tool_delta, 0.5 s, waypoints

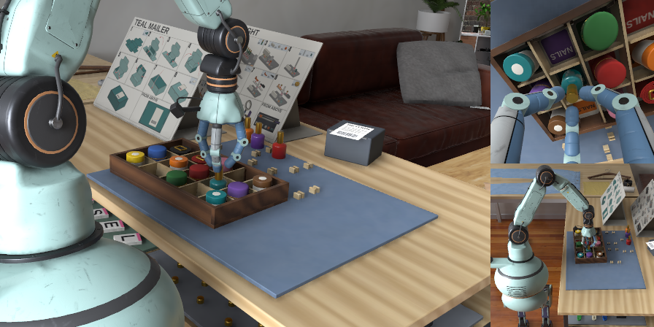R -25 426 1111, 2 100 1, 13 -1 99, 22, tips 0 -19 146, 17 9 146, -17 9 146. Base. Camera 518, 2 36 93, 100 -6 0

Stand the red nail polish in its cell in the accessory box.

R470581477496498499505t500498500i502502501m498501501 B500500500
